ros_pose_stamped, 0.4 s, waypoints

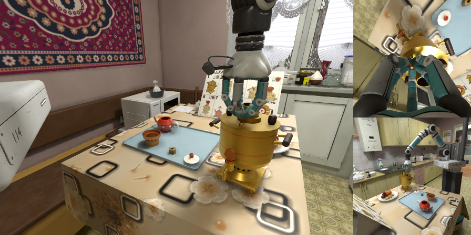R 596 -28 995, 5 2 -100, 94 35 5, 11, tips 0 -14 146, 13 -4 146, 8 11 146, -8 11 146, -14 -4 146. Base. Camera 249 -301 1135, 45 82 -35, 87 -49 -3
pose: {position: {x: 0.5961, y: -0.0277, z: 0.9946}, orientation: {x: 0.571, y: 0.821, z: 0.021, w: 0.015}}
gripper: {position: 0.0113}
thumb: {thumb_x: 0.0000, thumb_y: -0.0139, thumb_z: 0.1457}
index: {index_x: 0.0126, index_y: -0.0042, index_z: 0.1456}
middle: {middle_x: 0.0077, middle_y: 0.0107, middle_z: 0.1461}
ring: {ring_x: -0.0082, ring_y: 0.0111, ring_z: 0.1459}
little: {little_x: -0.0137, little_y: -0.0040, little_z: 0.1462}
base: {forward: 0.0000, left: 0.0000, turn_left: 0.000}

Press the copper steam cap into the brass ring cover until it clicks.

pose: {position: {x: 0.5951, y: -0.0283, z: 0.9843}, orientation: {x: 0.571, y: 0.821, z: 0.018, w: 0.012}}
gripper: {position: 0.0000}
thumb: {thumb_x: 0.0000, thumb_y: 0.0052, thumb_z: 0.1336}
index: {index_x: -0.0130, index_y: 0.0045, index_z: 0.1257}
middle: {middle_x: -0.0092, middle_y: -0.0131, middle_z: 0.1253}
ring: {ring_x: 0.0087, ring_y: -0.0118, ring_z: 0.1251}
little: {little_x: 0.0152, little_y: 0.0033, little_z: 0.1251}
base: {forward: 0.0002, left: 0.0000, turn_left: 0.000}
